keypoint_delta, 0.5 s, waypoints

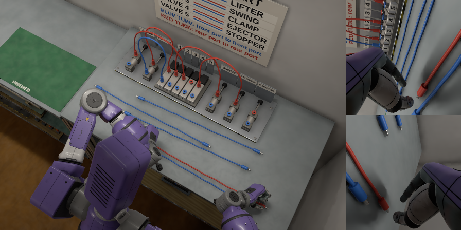R 313 1432 307, 57 74 -34, 51 0 86, 11, tips 15 28 124, 15 65 126, 6 43 74, -10 40 66. L -173 1434 599, -58 74 34, -51 0 -86, 11, tips 15 -28 125, 15 -65 125, 6 -43 74, -10 -40 66. Base. Camera 1482, -3 90 44, 100 3 0

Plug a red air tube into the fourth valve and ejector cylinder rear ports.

R489548498517493510512489502t500500500i500500500m500500500r500500500 L506539499502493520498489512t499500500i499499500m500500500r500500499 B500500500
